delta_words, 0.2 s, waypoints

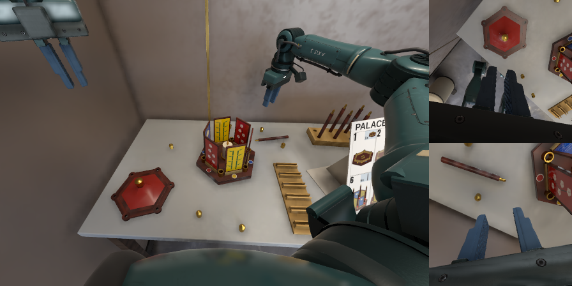R 214 314 583, -6 100 7, -75 0 -66, 34. L -275 128 323, -1 100 -1, 87 1 49, 12. Base. Head -28 43. Camera 528, 0 68 74, 100 0 0

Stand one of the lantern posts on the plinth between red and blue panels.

R right 10 down 9 away 4 tipaway 2 cw 15 tipleft 1 L down 1 tipright 1 B500500500 E500500
